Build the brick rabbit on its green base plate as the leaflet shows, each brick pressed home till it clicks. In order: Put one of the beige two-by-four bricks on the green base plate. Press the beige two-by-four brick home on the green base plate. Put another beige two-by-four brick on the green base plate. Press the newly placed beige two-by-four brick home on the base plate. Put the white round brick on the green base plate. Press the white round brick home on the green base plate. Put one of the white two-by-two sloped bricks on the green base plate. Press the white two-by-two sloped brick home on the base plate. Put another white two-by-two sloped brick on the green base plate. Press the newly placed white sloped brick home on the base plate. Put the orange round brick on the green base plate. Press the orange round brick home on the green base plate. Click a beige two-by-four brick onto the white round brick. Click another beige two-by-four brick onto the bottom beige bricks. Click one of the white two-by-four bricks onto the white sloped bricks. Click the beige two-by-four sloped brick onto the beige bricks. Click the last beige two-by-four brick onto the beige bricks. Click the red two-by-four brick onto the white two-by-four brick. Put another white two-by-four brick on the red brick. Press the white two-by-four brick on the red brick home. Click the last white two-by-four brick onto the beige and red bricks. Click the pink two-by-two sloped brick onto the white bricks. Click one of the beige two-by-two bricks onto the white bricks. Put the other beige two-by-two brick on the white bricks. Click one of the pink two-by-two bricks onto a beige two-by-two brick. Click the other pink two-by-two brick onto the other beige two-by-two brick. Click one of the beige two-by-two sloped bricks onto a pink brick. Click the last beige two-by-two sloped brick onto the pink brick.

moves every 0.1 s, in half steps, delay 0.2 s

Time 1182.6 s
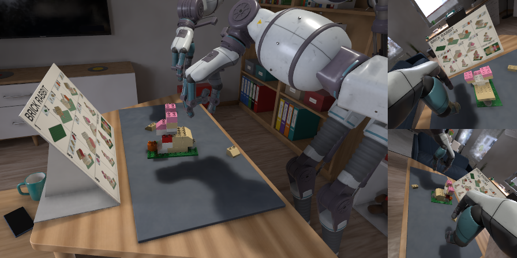C528 R492570497500600499462499408025t521527653i522589655m509554592e550484619 L505571416498600500587501550025t521474653i522411655m509446593e596540338

R508508605503520499500 L424502591497472501500e404510619
R508508601501520498500 L424508588497472501500e413506619
R506506588501518498500 L429528582497472501500e425492607
R505504574503516499500 L435550576497474501500e437484593
R504502555503512499500 L440566567499478502500e452496590
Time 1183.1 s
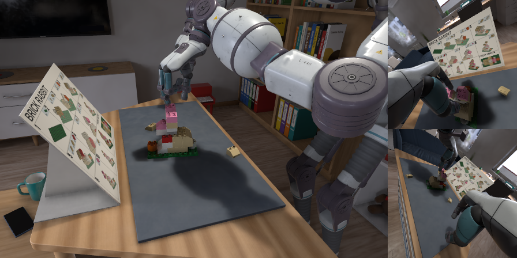C528 R495572527500600499444499417025t521527653i522589655m509554592e577483634 L484572440499600499570502572025t521474653i522411655m509446593e567543372

R503504540 L443576565499480502500e465514595
R502502522500504500500 L447580562499480502500e475520598
L448576560499480502500e477512599
L455568553499482502500e473490581
L462558543499486502500e470472563
